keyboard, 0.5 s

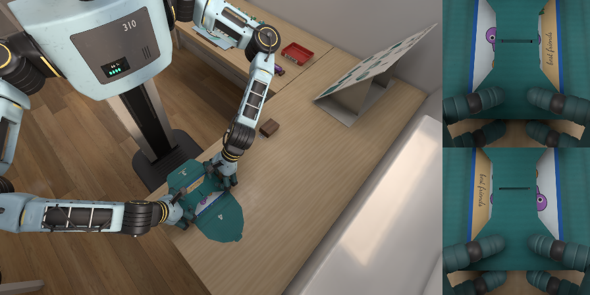R -118 684 157, 35 88 31, 66 0 -75, 18, tips 19 -17 109, 19 17 109, -19 17 109, -19 -17 109. L -20 683 245, -36 88 -31, -66 0 75, 18, tips 19 17 109, 19 -18 109, -19 -17 109, -19 17 109. Base. Camera 694, 0 87 49, 100 0 0

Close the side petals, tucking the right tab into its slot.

R> a2 r15 s1 k9 j11 z11 thumb 0 -10 2 index 0 10 2 middle 0 9 1 ring 0 -9 1 L> d22 r36 w36 i8 q22 j3 z17 thumb 0 9 1 index 0 -9 1 middle 0 -9 2 ring 0 10 1
